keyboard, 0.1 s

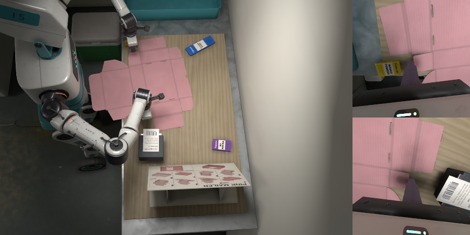R -92 1573 578, 1 100 -2, 20 -2 -98, 0. L -174 1573 972, 0 100 1, 21 1 -98, 0. Base. Camera 1616, 4 94 35, 100 -4 0

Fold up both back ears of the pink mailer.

R> r9 w3 L> d1 r9 s4
